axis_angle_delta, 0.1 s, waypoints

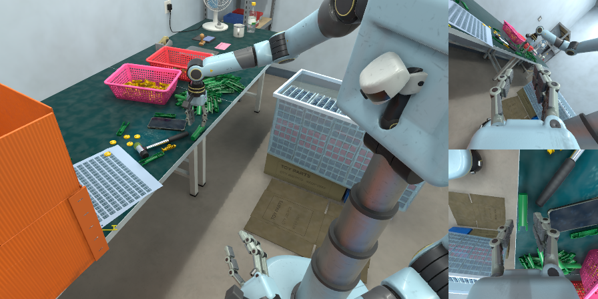R 324 -620 61, 0 1 -100, 79 -61 -1, 40. L 400 15 162, 0 -100 0, -75 0 66, 40. Camera 576 346 744, -28 -72 -64, -94 33 5

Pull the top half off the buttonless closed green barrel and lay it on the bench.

right position: 0.0 0.0 -0.9; rotation: -0.88 -0.46 -0.11 0.7
left position: 0.0 0.0 0.1
